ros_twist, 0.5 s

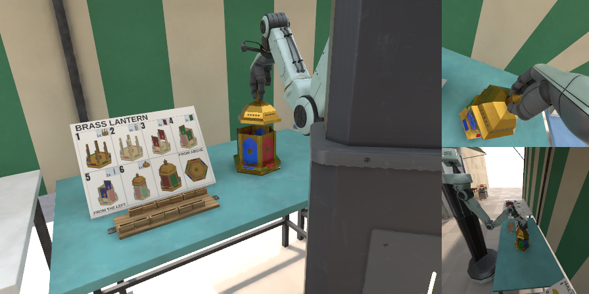R 584 305 1069, 0 0 -100, 92 39 0, 15, tips 20 38 148, 31 73 149, 9 72 150, -13 52 67. Base. Camera -468 139 1240, 90 28 -33, 28 -96 -6

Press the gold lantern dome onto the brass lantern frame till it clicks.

twist: {linear: {x: -0.008, y: 0.031, z: -0.056}, angular: {x: 0.00, y: 0.00, z: 0.00}}
gripper: {position: 0.000}
thumb: {thumb_x: 0.000, thumb_y: 0.000, thumb_z: 0.000}
index: {index_x: 0.000, index_y: 0.000, index_z: 0.000}
middle: {middle_x: -0.001, middle_y: -0.002, middle_z: -0.001}
ring: {ring_x: 0.000, ring_y: 0.000, ring_z: 0.000}
cmd_vel: {linear: {x: 0.000, y: 0.000}, angular: {z: 0.000}}
